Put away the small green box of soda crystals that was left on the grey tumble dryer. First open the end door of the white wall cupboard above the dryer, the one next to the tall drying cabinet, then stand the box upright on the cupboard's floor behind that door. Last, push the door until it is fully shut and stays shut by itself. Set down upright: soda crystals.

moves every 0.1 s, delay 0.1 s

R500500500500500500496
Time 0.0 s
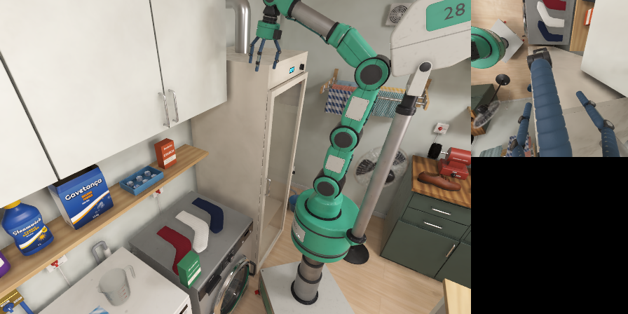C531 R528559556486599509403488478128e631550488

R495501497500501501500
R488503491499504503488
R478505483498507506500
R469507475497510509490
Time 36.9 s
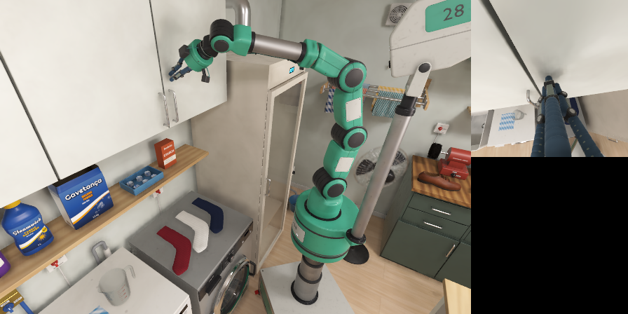C531 R434560505428555542516454587015e609553493

R534502479494498493540
R534505479491497488540
R531505479489496486540
R529506479488496485537
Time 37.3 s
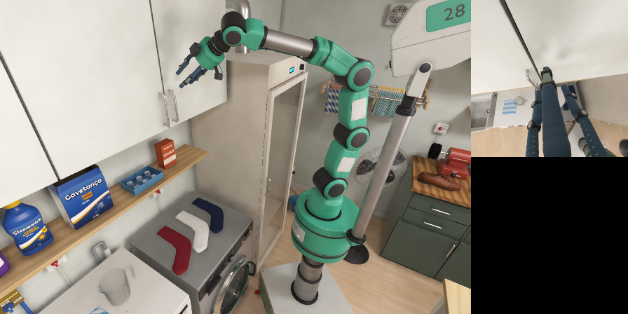C531 R448561497433566535509461592061e616553494

R530507480488496485540
R529505481488496485526
R527505482489496486521
R521504486491497489500
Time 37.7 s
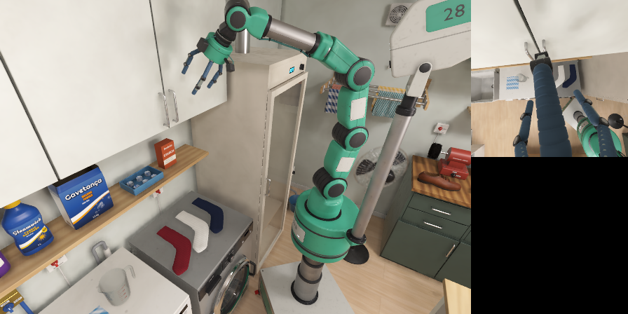C531 R460563489446582519497475597121e616552494

R515503490494498492500
R509501495497499495500
hold
hold
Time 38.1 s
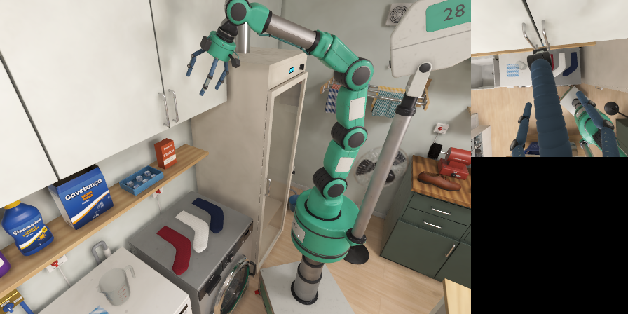C531 R466564485454588512493483598128e615552494

hold
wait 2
R499500499
hold
hold
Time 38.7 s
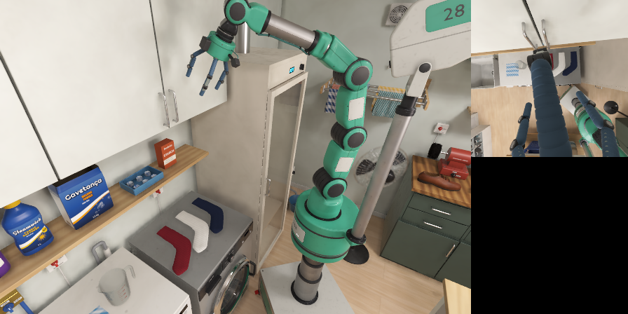C531 R465564485454588512493483598128e614552494

hold
hold
hold
hold
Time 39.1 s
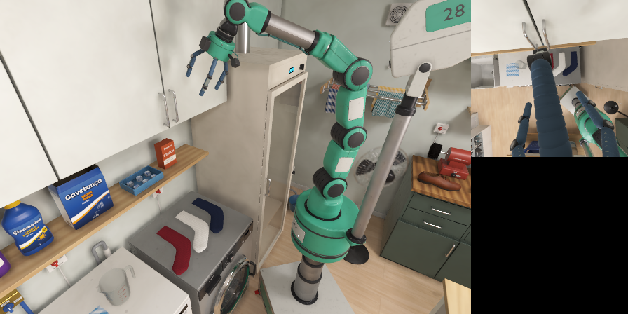C531 R465564485454588512493483598128e614552494

hold
hold
hold
hold
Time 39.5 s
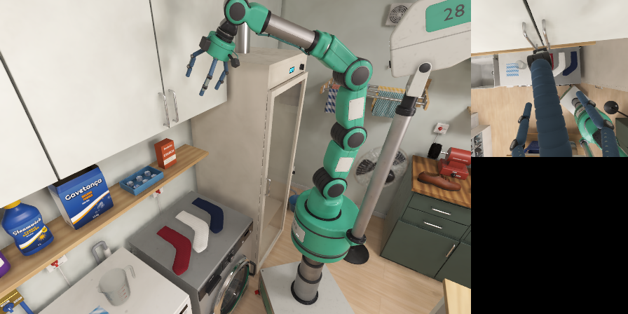C531 R465564485454588512493483598128e614552494

hold
hold
hold
hold
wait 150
done
